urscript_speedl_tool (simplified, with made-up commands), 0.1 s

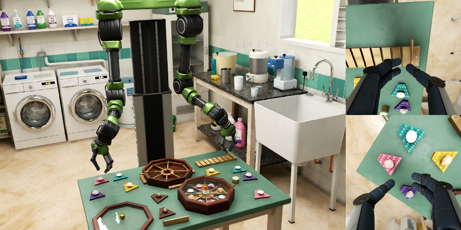R -393 825 1587, 0 100 1, 92 0 -39, 35, tips 0 -27 145, 12 25 147, -12 25 147. L 282 860 1834, 0 100 -1, 97 1 23, 9, tips 0 14 146, 12 -12 147, -12 -12 147. Base. Camera 1747, -1 33 94, 100 4 0

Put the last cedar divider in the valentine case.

right: speedl(in_tool([0.000, 0.000, 0.000, 0.00, 0.00, 0.00]), a=5)
right: rq_move(182)
right: set_thumb([0.000, 0.000, 0.000])
right: set_index([0.000, 0.000, 0.000])
right: set_middle([0.000, 0.000, 0.000])
left: speedl(in_tool([0.010, 0.019, 0.039, 0.01, 0.06, -0.10]), a=5)
left: rq_move(236)
left: set_thumb([0.000, 0.000, 0.000])
left: set_index([0.000, 0.000, 0.000])
left: set_middle([0.000, 0.000, 0.000])
set_base([0.000, 0.000, 0.00])
